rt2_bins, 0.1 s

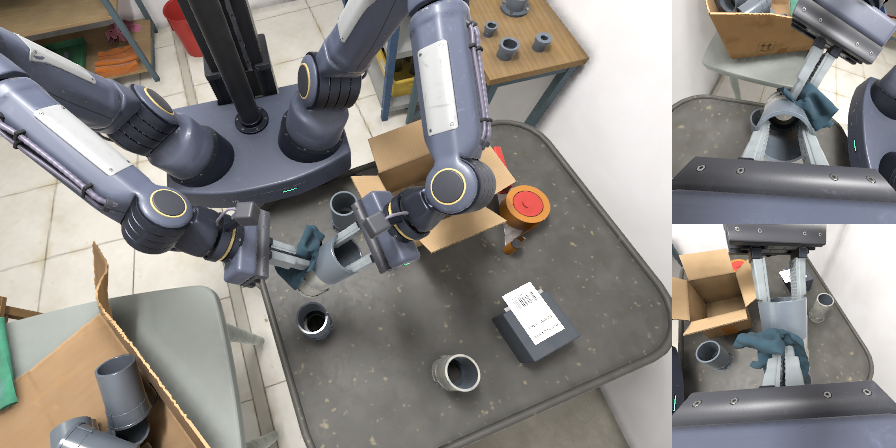R 440 72 323, 18 70 -69, 98 -13 13, 3. L 452 140 328, 1 -70 -72, -98 -15 14, 38. Base. Camera 630 118 867, -40 4 -91, 22 97 -5

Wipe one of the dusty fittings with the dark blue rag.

0 129 128 128 129 130 131 255 127 128 128 131 99 98 135 128 128 128
